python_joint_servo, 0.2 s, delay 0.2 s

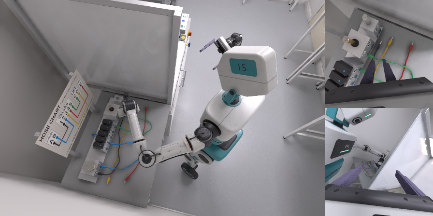R joints 29 31 25 123 -58 92 -43, 341 -171 353, 11 99 -7, 92 -8 39, 128. L joints 74 66 -65 97 -104 87 5, 529 396 95, 29 1 -96, -38 -91 -13, 28. Torso joints 390. Base. Camera 8 609 1243, 30 -33 -89, -72 -69 1
right.servo_j([0.508, 0.549, 0.433, 2.149, -1.018, 1.611, -0.757])
right.gripper.move(0.128)
left.servo_j([1.297, 1.160, -1.130, 1.700, -1.809, 1.521, 0.081])
left.gripper.move(0.028)
torso.move(0.390)
base.move(0.000, 0.000, 0.000)

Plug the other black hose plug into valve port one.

left.servo_j([1.298, 1.089, -1.139, 1.598, -1.799, 1.481, -0.238])
